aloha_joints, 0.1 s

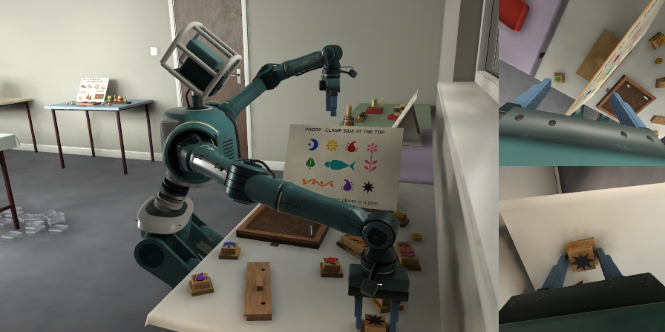R joints 94 62 -114 38 -73 79 -103, 469 -641 25, 0 0 -100, -98 21 0, 55. L joints 127 33 -104 72 -63 106 -140, 503 211 324, 0 0 -100, 0 -100 0, 110. Torso joints 259. Base. Camera 265 -1355 580, -5 96 -29, 100 4 -4
[2.209, 0.568, -1.808, 1.258, -1.097, 1.845, -2.449, 1.00, 1.632, 1.084, -1.982, 0.671, -1.274, 1.374, -1.805, 0.50, 0.259, 0.000, 0.000, 0.000]

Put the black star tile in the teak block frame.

[2.209, 0.568, -1.808, 1.258, -1.097, 1.845, -2.449, 1.00, 1.632, 1.084, -1.982, 0.671, -1.273, 1.374, -1.805, 0.27, 0.259, 0.000, 0.000, 0.000]
